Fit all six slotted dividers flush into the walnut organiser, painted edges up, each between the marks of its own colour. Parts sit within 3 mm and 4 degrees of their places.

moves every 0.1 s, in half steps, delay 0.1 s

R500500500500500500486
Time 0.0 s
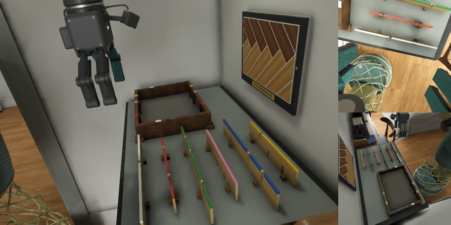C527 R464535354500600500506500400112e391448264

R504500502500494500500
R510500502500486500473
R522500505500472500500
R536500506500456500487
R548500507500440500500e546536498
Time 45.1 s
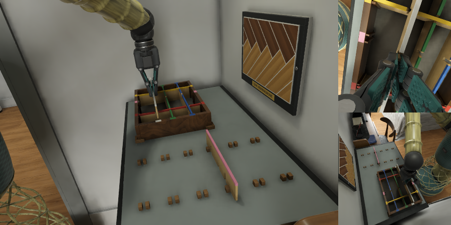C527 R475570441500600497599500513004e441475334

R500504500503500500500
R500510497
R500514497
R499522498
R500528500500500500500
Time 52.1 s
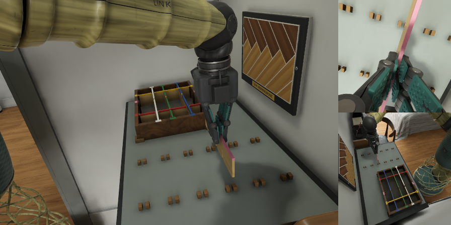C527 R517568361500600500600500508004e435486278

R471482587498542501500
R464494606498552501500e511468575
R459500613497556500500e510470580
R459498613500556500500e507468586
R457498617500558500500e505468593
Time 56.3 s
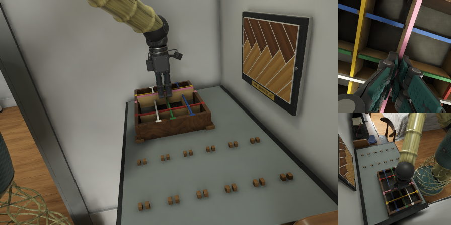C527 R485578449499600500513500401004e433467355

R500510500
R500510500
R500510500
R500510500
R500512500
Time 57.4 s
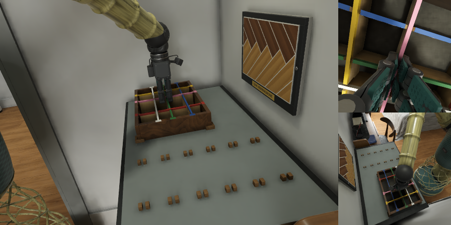C527 R485582449499600500513500401004e434470356

hold
hold
R498492501
R498476501
R500454500
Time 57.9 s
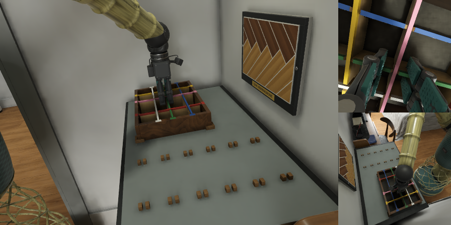C527 R485582449499600500513500401035e434469356

R499432498e486474483
R496420498e483470480
R492416496e477466482
R479424494e473462481
R462442485e471458475
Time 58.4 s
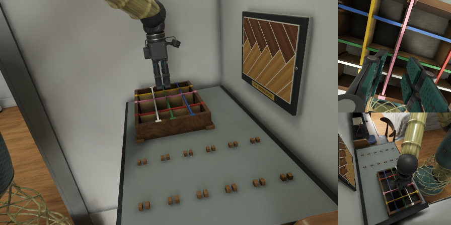C527 R485564448499600500513500401035e430462352

R448464481e471460472
R441484479e473464471
R448496481e479474475
R463500487
R481500493
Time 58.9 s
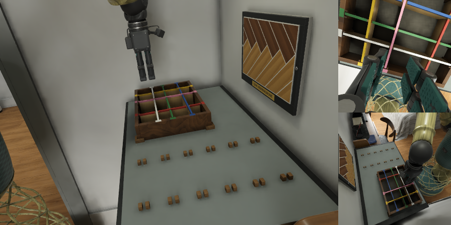C527 R471555444500600500513500401035e422452345

hold
hold
hold
hold
hold
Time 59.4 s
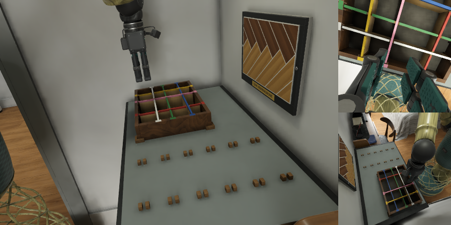C527 R469555443499600500513500401035e421451344

hold
hold
hold
hold
hold
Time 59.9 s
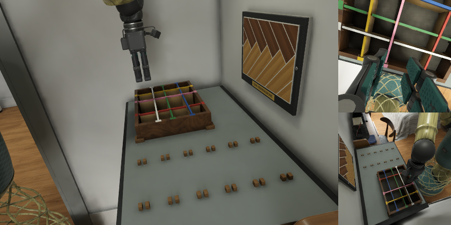C527 R469555443499600500513500401035e421451344

hold
hold
hold
hold
hold
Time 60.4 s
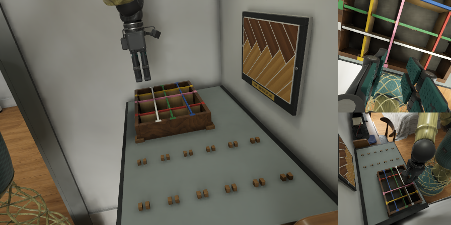C527 R469555443499600500513500401035e421451344

done
